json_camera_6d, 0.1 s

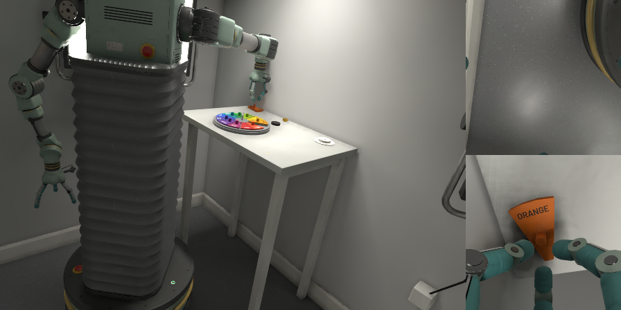R 120 -307 1717, -13 92 38, -99 -12 -4, 21, tips 0 -19 147, 16 9 147, -16 9 147. L -795 194 1441, -13 91 38, 99 14 0, 142, tips 0 82 147, 71 -41 147, -71 -41 147. Base. Camera 1288, 13 -91 -38
{"right": {"position": [0.120, -0.307, 1.717], "rotation": [-0.013, 0.382, -0.924, -0.992, -0.124, -0.037], "gripper": 0.021, "thumb": [0.000, -0.019, 0.147], "index": [0.016, 0.009, 0.147], "middle": [-0.016, 0.009, 0.147]}, "left": {"position": [-0.795, 0.194, 1.441], "rotation": [0.052, -0.381, 0.923, 0.991, 0.137, 0.001], "gripper": 0.142, "thumb": [0.000, 0.082, 0.147], "index": [0.071, -0.041, 0.147], "middle": [-0.071, -0.041, 0.147]}, "base": [0.000, 0.000, 0.000]}

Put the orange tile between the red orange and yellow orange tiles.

{"right": {"position": [0.120, -0.301, 1.719], "rotation": [-0.015, 0.387, -0.922, -0.992, -0.121, -0.034], "gripper": 0.022, "thumb": [0.000, -0.019, 0.147], "index": [0.016, 0.009, 0.147], "middle": [-0.016, 0.009, 0.147]}, "left": {"position": [-0.795, 0.194, 1.440], "rotation": [0.052, -0.381, 0.923, 0.990, 0.138, 0.001], "gripper": 0.142, "thumb": [0.000, 0.082, 0.147], "index": [0.071, -0.041, 0.147], "middle": [-0.071, -0.041, 0.147]}, "base": [0.000, 0.000, 0.000]}
